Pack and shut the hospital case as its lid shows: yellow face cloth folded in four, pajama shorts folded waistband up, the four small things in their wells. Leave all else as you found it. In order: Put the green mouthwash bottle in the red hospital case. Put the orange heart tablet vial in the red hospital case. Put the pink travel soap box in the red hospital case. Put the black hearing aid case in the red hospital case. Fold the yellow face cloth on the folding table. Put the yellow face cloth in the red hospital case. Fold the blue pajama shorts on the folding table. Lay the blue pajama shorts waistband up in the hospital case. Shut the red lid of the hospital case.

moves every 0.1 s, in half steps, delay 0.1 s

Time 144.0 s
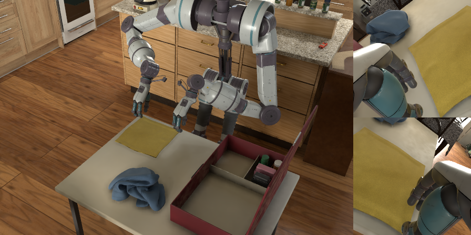C537 R452825693500600500448500415034t521531653i530585655m506585654e430755826 L504823662501600500552500586034t522469653i529415655m506414654e624812679

R502506501 L467520537501500503500
L482512521
L493506508
hold
L500500500
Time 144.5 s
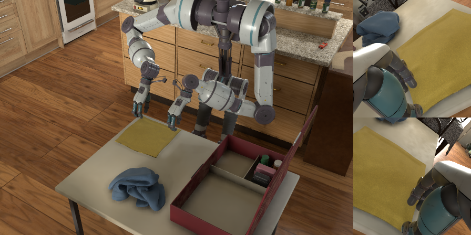C537 R453826693500600500448500415034t521531653i530585655m506585654e431756826 L499826667500600500552500586034t522469653i529415655m506414654e620814682

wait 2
R500504500 L498504499
R499508497 L499508497
R499514496 L497514497
R500518494 L495518496
R500522494 L492522497
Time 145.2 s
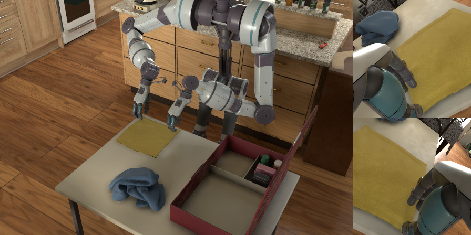C537 R453828693500600500448500415034t521531653i530585655m506585654e432758825 L498828667500600500552500586034t522469653i529415655m506414654e621814682

R498520493 L494520498
R498516493 L496516499
R499510496 L496512499
R499506497
hold
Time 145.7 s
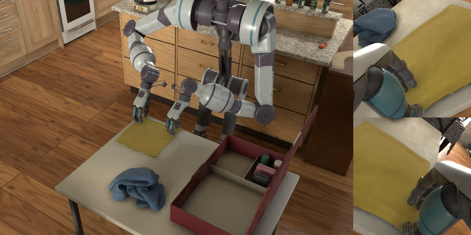C537 R452832691500600500448500415034t521531653i530585655m506585654e433761824 L497832666500600500552500586034t522469653i529415655m506414654e621814683

L500500500
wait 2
R500502500 L500502500
R500504500 L500504500
R502506501 L500506500
R500506500 L500506500
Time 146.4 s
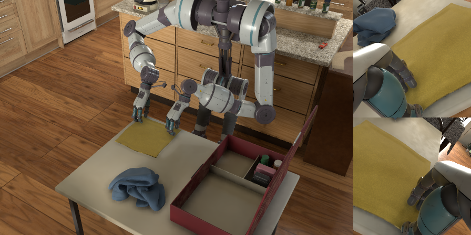C537 R452833691500600500448500415034t521531653i530585655m506585654e434762824 L497833666500600500552500586034t522469653i529415655m506414654e621814683

R500506500 L500506500
R500506500 L500506500
L500506500m500501500
Rt500500501 Li501500500
Rm499501501
R500506500 Lm500500501
hold
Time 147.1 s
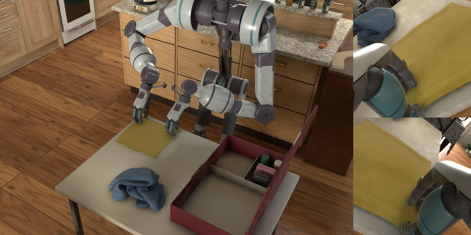C537 R452833691500600500448500415033t521531654i529585655m506585654e434762825 L497833666500600500552500586034t522469653i530415655m506415655e622814683

Ri501501500
hold
Rt500499500 Lt499500501
Rt500503500i500499500m500499500 Lt500499500i500502500m500502500
R500504500t500506500i500496500m500495500 Lt500496500i500505500m500505500
Lt500494500m500505500
Rt500506500i500496500m500495500 Li500505500m500505500
Rt500506499i500496500m500495500 L500504500t500496500i500505500m500505500
Rt500506499i500496500m500495500 Lt500495500i500505500m500505500
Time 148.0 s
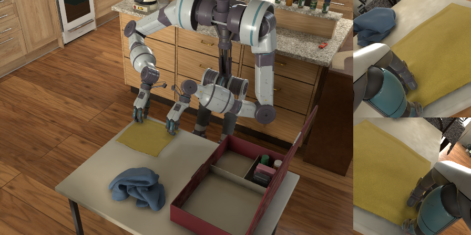C537 R452833691500600500448500415022t521537654i530581654m506579654e434762824 L497833666500600500552500586023t522464653i530421655m506421654e622814683

Rt500505500i500496500m500495500 Lt500495500i500505500m500505500
Ri500496500m500495500 Lt500495500i500505500m500505500
Rt500504500i500496500m500495500 Lt500495500i500506500m500505500
Rt500505500i500495500m500495500 Lt500495500i500506500m500505500
Rt500505500i500495500m500495500 Lt500494500i500506500m500505500
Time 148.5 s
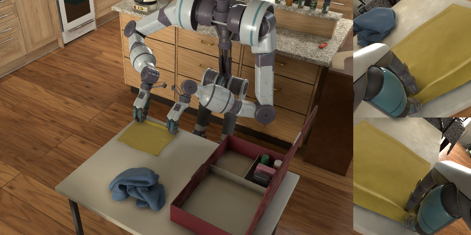C537 R452833691500600500448500415009t521543654i530574654m506572655e434762824 L497833666500600500552500586008t522457654i530429655m506429654e622814683

Rt500506500i500495500m500494500 Lt500494500i500506500m500505500
Rt500506500i500495500m500495500 Lt500493500i500507500m500505500
Rt500507499i500495500m500494500 Lt499497499i500508499m500506500
Rt500503499i500494500m500493499 Li500504498m500507499
Ri500493499m500498499 Lt500488497i499508497m500503498
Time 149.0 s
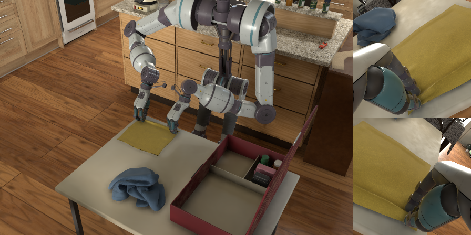C537 R452833691500600500448500415000t521546655i530568655m505566656e434762824 L497833666500600500552500586001t522456655i530435656m506434656e622814683

Rt500507499m500497499 Lt502475492i499513495m501505496
Rt501518495i500492496m501495497 L500504500t503464487i499518492m501508495
Rt503528490i499485493m501491496 L500504500t504462485i499521491m501509495
R499504502t504536485i499479490m501488494
Lt504463485
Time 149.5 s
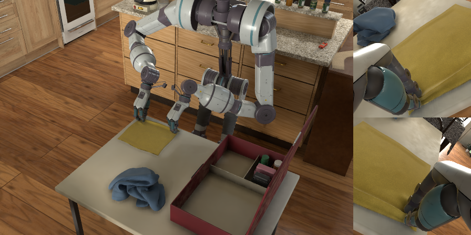C537 R452833691500600500448500415000t521548654i529566655m506565655e434762825 L497833667500600500552500586000t520454655i530437655m506437654e621814683

Ri501479491
R497506501 Li500522490
hold
L501506498
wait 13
L501504498
hold
hold
R496498499 L499498497
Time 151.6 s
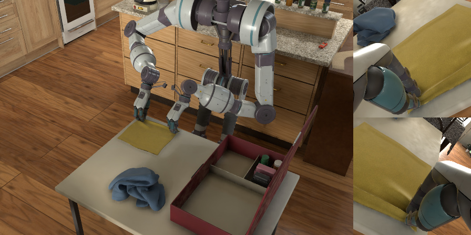C537 R453833691500600500448500415000t519548654i525566655m505564655e434762825 L497833666500600500552500586000t521454655i531436655m507436654e621814683

R495490496 L498490495
R495480492 L495478492
R493472489 L493470489
R492468487 L492468487
R491468484 L493470485
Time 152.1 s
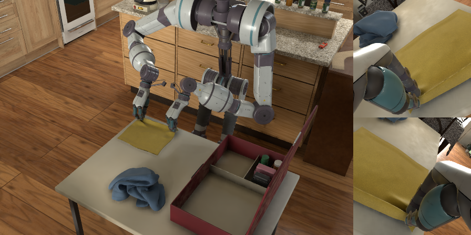C537 R451828689500600500448500415000t519548654i525566655m505564655e432761823 L496827664500600500552500586000t521454655i531436655m507436654e618814682

R490470481 L490470481
R488472481 L488472479
R487474478 L488474479e478496477
R487474476 L489476477
R487476476 L487476476
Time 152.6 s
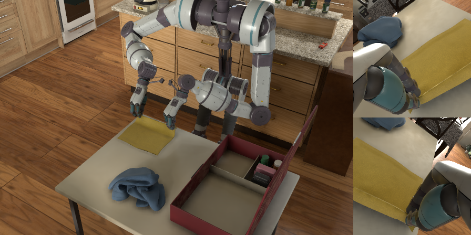C537 R449820684500600500448500415000t519548654i525566655m505564655e429762818 L493820659500600500552500586000t521454655i531436655m507436654e612813677

R485478476 L486478474
R485482476 L485480471
R485482471 L484482473
R485484471 L484484473
R483484471 L485484471
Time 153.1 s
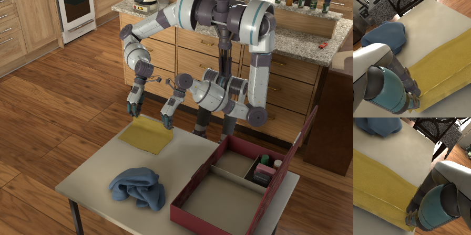C537 R445815677500600500448500415000t519548654i525566655m505564655e428764812 L489815652500600500552500586000t521454655i531436655m507436654e606812673

R483484471 L485486471
R485486471 L485486471
R487488476 L488488474e486492480
R489492483 L492492482e491494484
L495496492e496496492
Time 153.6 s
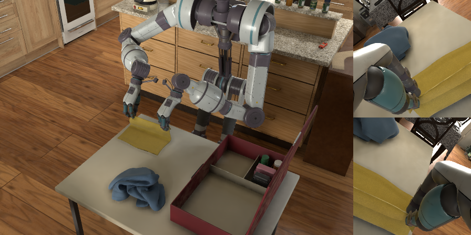C537 R441812670500600500448500415000t519548654i525566655m505564655e427767805 L485812646500600500552500586000t521454655i531436655m507436654e602810669

Le499498497
hold
hold
hold
hold
hold
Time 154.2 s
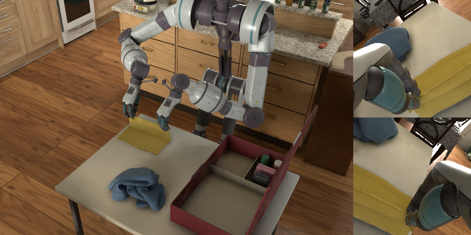C537 R441812670500600500448500415000t519548654i525566655m505564655e427767805 L485811646500600500552500586000t521454655i531436655m507436654e602810669

hold
R500500500
R499500497 L501500498
R496504494 L498504493
R493510489 L493510489
R491514484 L491514484
R490516481e498506487 L488516479
R488518481e499508485 L489518477
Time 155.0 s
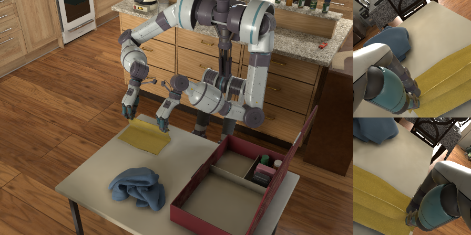C537 R440813668500600500448500415000t519548654i525566655m505564655e427769803 L484813643500600500552500586000t521454655i531436655m507436654e601810668

R488518481 L488520479
R490522481 L490522480
R490520481 L490520480
R490522481 L490522481
R489524483 L492526482
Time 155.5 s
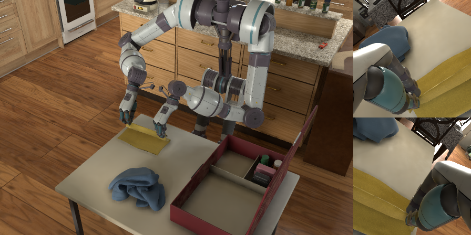C537 R437819663500600500448500415000t519548654i525566655m505564655e428772798 L481819638501600500552499586000t521454655i531436655m507436654e601809667

R488524485 L491524484
R492526487 L493526485
R492526487 L492526487
R494528487 L492528487
R491528488 L492528487
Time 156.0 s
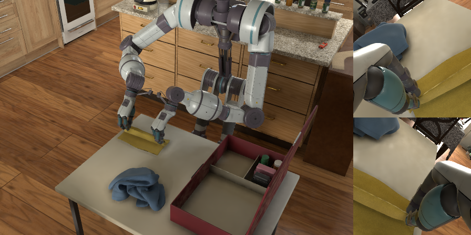C537 R434825659500600500448500415000t519548654i525566655m505564655e430776796 L478825634501600500552499586000t521454655i531436655m507436654e601809667

R493526489 L494526487
R495520490 L497520490e506498496
R496514492 L498514493e505498493
L499508496
hold
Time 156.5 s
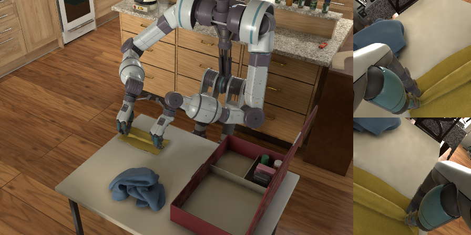C537 R433830656500600500448500415000t519548654i525566655m505564655e432778794 L477830631500600500552500586000t521454655i531436655m507436654e601809666

L500500500
hold
Rt505533486i503480491m502490494 Lt504466486i498520491m500508496
Rt504519492i504490495m501499497 Lt503480492i498508496m500500498
Rt503497498i503507499m500513499 Lt502502497i500490499m500487500
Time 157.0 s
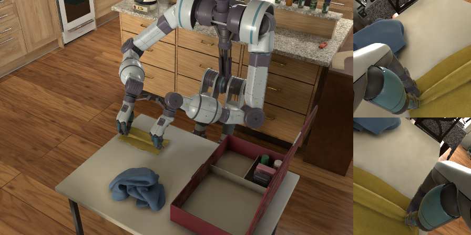C537 R433830656500600500448500415000t520548654i526567655m506565655e432778794 L477830631500600500552500586000t520453654i528435655m506435653e601809666

Rt502484500i503519501m500514500 Lt502515499i502482500m500481501
Rt501482500i502518501m500518501 Lt502518500i501479500m500482502
Rm500510500 Lt500514501i500487500m500491501
Rt500496500i501502500m500505500 Lt500504500i500497499
hold
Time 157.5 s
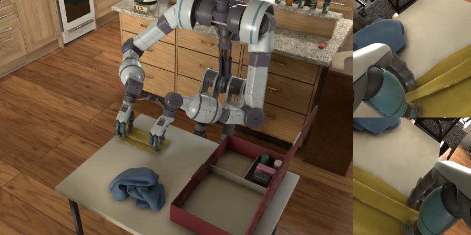C537 R433830656500600500448500415034t522531653i530586655m505584654e432778794 L477830631500600500552500586034t522469653i530414655m506415655e602809666

hold
Ri500499499
hold
hold
hold
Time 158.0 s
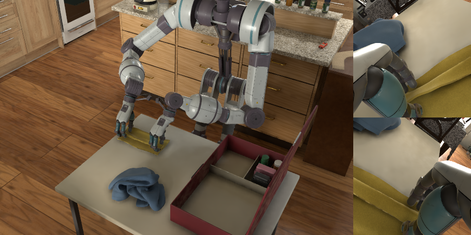C537 R433830656500600500448500415032t522532654i530584654m505585654e432778794 L477830631500600500552500586033t522469653i530415654m506415655e602809666

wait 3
R500492500 L498492499
R498484499 L499484497
R497472497 L497472497
R494466498 L498466495
R488462498 L494464494
R482464498 L495466492
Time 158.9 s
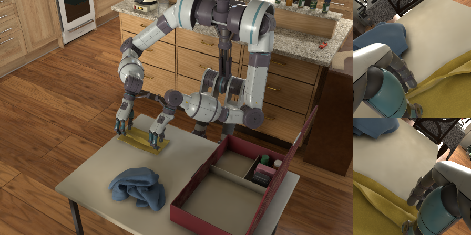C537 R432824656500600500448500415032t522532654i530584654m506585654e429776793 L477824630500600500552500586033t522469653i530415654m506415655e599808664

R479468499 L495468492
R478468501 L493466489
R477468500 L493468489
R477470500 L493470491e487490483
R480476501 L496476492e492486474
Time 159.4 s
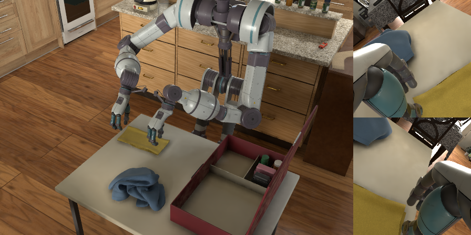C537 R427816656500600500448500415032t522532654i530584654m506585654e426771793 L475816628500600500552500585033t522469653i530415654m506415655e595806661

R485482501 L498482493e498486471
L499492497e500492481
L498496499
hold
R500498500
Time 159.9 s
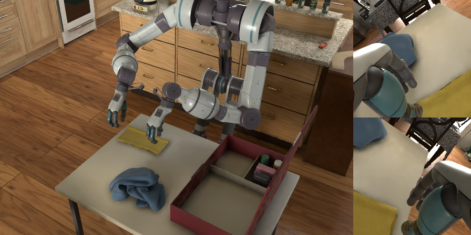C537 R424813656500600500448500415032t522532654i530584654m506585654e424770793 L474813627500600500552500585033t522469653i530415654m506415655e594804657

hold
hold
hold
R496500499 L497502503500506500500t500504500i500497500m500496500
R492498499 L495502507500514500500t500507500i500493500m500493500
R488496498 L492504510500522500500t500508501i500492501m500492500
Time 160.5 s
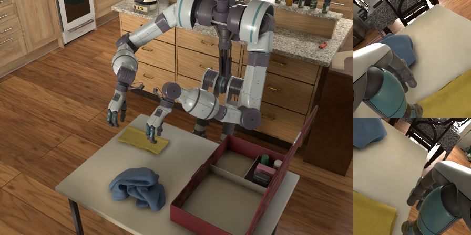C537 R424813656500600500448500415032t522532654i530584654m506585654e424770793 L474813627500600500556500583040t522472653i530412654m506411655e595804656

R484494496 L491504514500528500500m500495500
R482494496 L490506516502532501500t500503500i500498500
R482494496e490486498 L490506516502534501500
R482494496e490488498 L490506516502532501500
R482492496 L491504514501532503500
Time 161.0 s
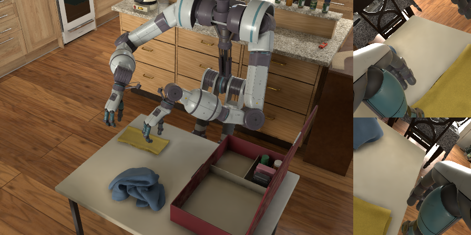C537 R419811655500600500448500415032t522532654i530584654m506585654e422767792 L471814631501600500576500565050t521477653i530407655m506407655e599802652

R484496496 L491506514502532501500
R482492496 L489504513500532500500
R482494496 L488504515502532501500
R482494496 L489506517502534501500
R482492496 L488504515501534503500e508482471
